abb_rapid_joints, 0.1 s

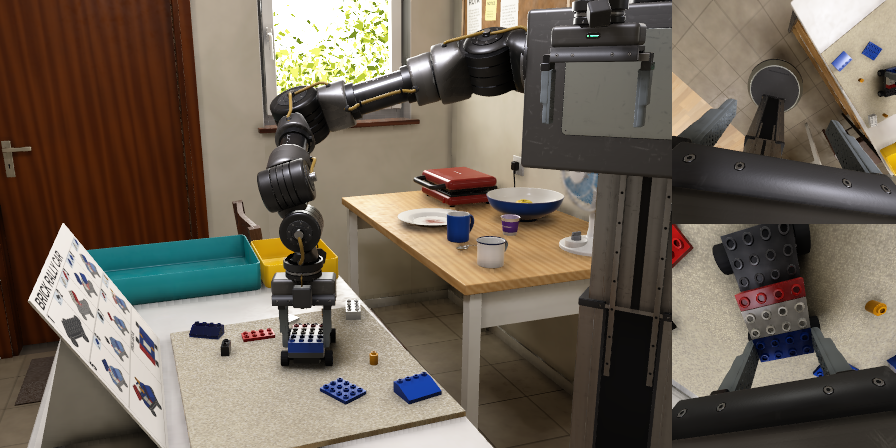R joints 58 64 -86 100 -67 -17 90, 407 -457 61, 1 0 -100, -53 85 0, 62. L joints 139 0 -96 121 -56 38 -140, 314 -13 465, 0 0 -100, 0 -100 0, 110. Torso joints 899. Base. Camera 1257 219 560, -79 -56 -25, -57 82 -3
T_ROB_R: MoveAbsJ [58.5,64.4,-86.0,100.0,-67.1,-17.1,89.6], vmax, fine, tool0;
T_ROB_R: g_MoveTo 62.3;
T_ROB_L: MoveAbsJ [139.0,0.1,-96.3,120.5,-55.7,37.9,-140.4], vmax, fine, tool0;
T_ROB_L: g_MoveTo 110.0;
Set_torso [898.9];
Set_base [0.0,0.0,0.0];

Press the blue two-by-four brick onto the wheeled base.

T_ROB_R: MoveAbsJ [57.5,63.9,-86.5,98.7,-65.7,-17.3,88.6], vmax, fine, tool0;
T_ROB_R: g_MoveTo 52.7;
T_ROB_L: MoveAbsJ [139.1,-0.2,-96.6,119.7,-55.9,38.3,-140.9], vmax, fine, tool0;
Set_torso [897.9];
Set_base [-0.1,0.0,0.0];
